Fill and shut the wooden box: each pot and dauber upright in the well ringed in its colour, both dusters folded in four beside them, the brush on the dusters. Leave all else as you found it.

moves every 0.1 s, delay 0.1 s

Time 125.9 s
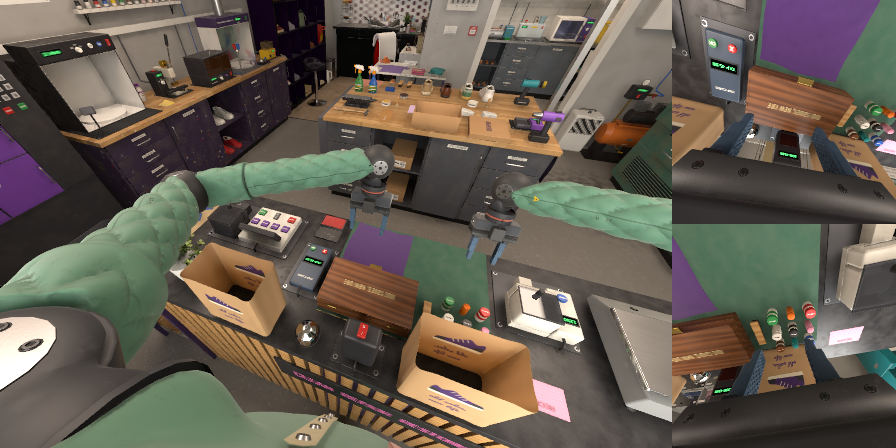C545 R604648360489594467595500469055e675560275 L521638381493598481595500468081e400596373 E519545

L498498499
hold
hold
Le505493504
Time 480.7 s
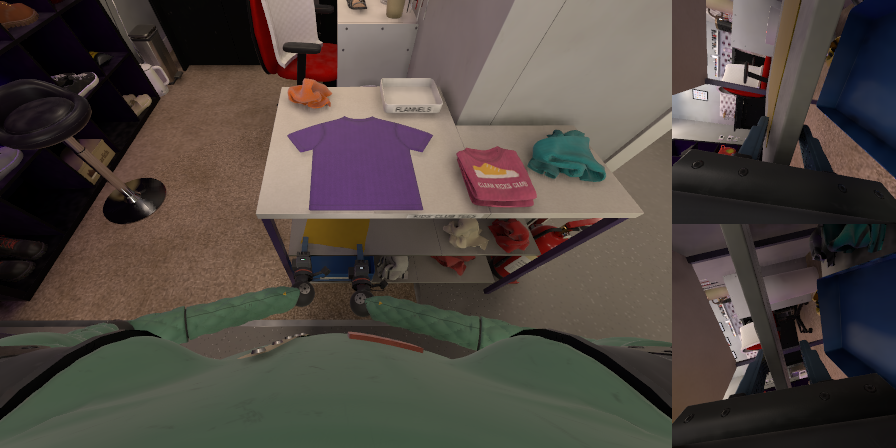C557 R520717358500513599500599487044e629662261 L468717366499513599500599487042e364658265 E500558

R500500494 L499500490
R500500495 L499500490
R501500495 L500500490
R501500494 L500500490
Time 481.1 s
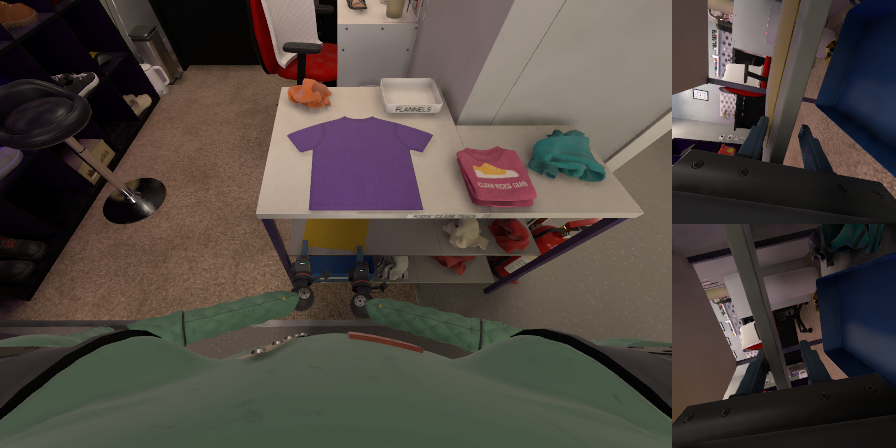C557 R520717357500513599500599487044e629662260 L468717362499513599500599487042e363658263 E500558

R500500494 L499500490
R500500494 L499500490
R501500494 L500500490
R501500494 L500500490
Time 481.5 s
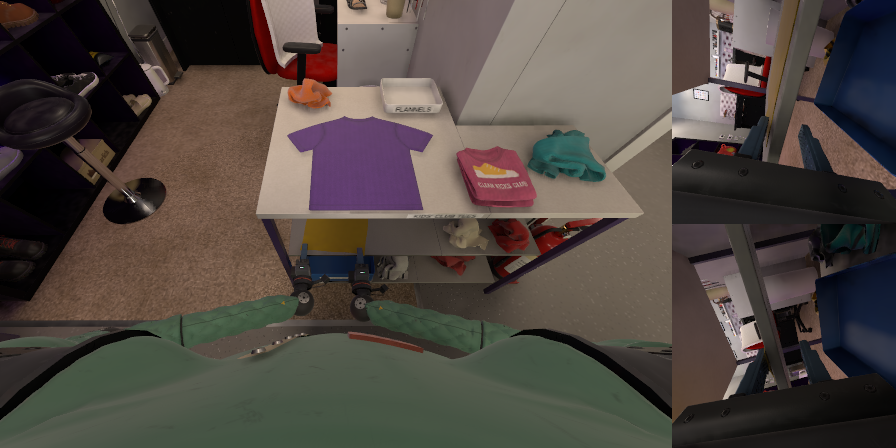C557 R521717354500513599500599487044e629662259 L468717358499513599500599487042e363658261 E500558

R501500494 L499500490e497498499
R500500495 L499500490
R500500495 L500500491
R501500494 L501500490
